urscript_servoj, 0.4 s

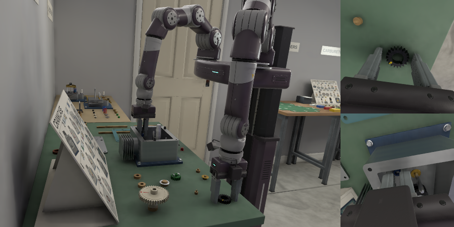R joints -22 58 32 80 0 11 112, 409 -46 72, -1 0 -100, -100 0 1, 14. L joints 47 54 58 68 -24 0 65, 265 411 13, 0 0 -100, -100 4 0, 58. Torso joints 902. Base. Camera 699 1017 426, -35 -91 -23, -94 34 8
servoj([-0.3872, 1.0084, 0.5566, 1.3959, 0.0019, 0.1855, 1.9546]) # right
rq_move(218) # right
servoj([0.8235, 0.9357, 1.0147, 1.1821, -0.4234, 0.0050, 1.1288]) # left
rq_move(97) # left
set_torso([0.902])
set_base([0.000, 0.000, 0.0000])

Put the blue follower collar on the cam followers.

servoj([-0.3865, 1.0360, 0.5572, 1.3756, -0.0005, 0.1769, 1.9558]) # right
rq_move(255) # right
servoj([0.8232, 0.9349, 1.0160, 1.1817, -0.4233, 0.0051, 1.1290]) # left
set_base([0.000, 0.000, -0.0001])
